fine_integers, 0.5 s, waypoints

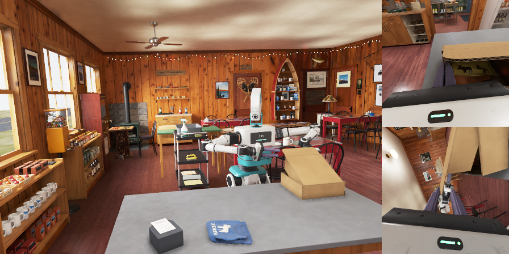R 496 -92 232, 20 97 -11, -42 -1 -91, 34. L 610 191 143, 89 -14 -43, -13 -99 6, 3. Base. Camera 1983 -1166 672, -95 28 -13, 29 96 -4
49598,-9205,23231,-15998,5204,1624,3449,61028,19098,14253,25606,-1197,15981,272,0,0,0

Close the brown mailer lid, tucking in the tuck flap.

49848,-9072,23831,-14894,5222,2672,3449,61140,19060,14159,25650,-1135,15901,373,-7,-1,0
